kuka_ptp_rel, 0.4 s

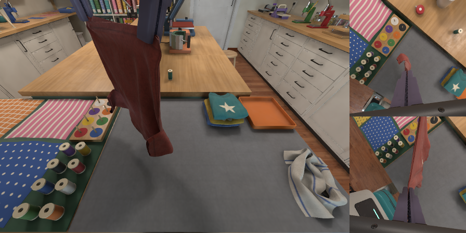R joints 147 10 -107 70 -23 94 15, 357 34 1211, -10 27 -96, 70 -66 -26, 3. L joints 134 20 -103 47 121 -115 -103, 513 198 1211, 5 -6 -100, 72 -69 8, 2. Torso joints 287. Base. Head 0 46. Camera 151 0 1257, 70 0 -72, 0 -100 0

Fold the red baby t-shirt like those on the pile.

R: PTP_REL {A1 1.16, A2 -3.13, A3 -0.48, A4 0.53, A5 5.04, A6 -4.77, A7 11.84}
R: GRIP(1.9)
L: PTP_REL {A1 -0.33, A2 -0.27, A3 0.16, A4 -0.47, A5 -2.66, A6 -0.40, A7 -11.49}
L: GRIP(0.0)
